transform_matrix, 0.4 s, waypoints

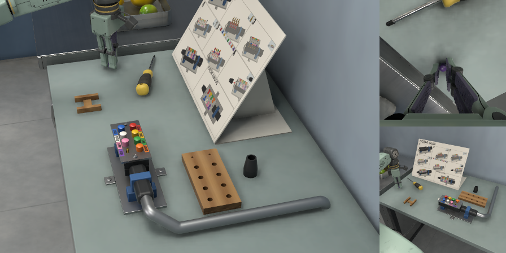R 670 397 25, 0 0 -100, -64 -77 0, 13. Camera 521 -1103 905, 19 78 -60, 97 -24 0
matrix: 0.768 -0.640 -0.001 0.670 -0.640 -0.768 0.003 0.397 -0.003 -0.002 -1.000 0.025; gripper: 0.013

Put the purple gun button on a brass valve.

matrix: 0.771 -0.637 -0.003 0.669 -0.637 -0.771 -0.002 0.392 -0.001 0.004 -1.000 0.045; gripper: 0.000
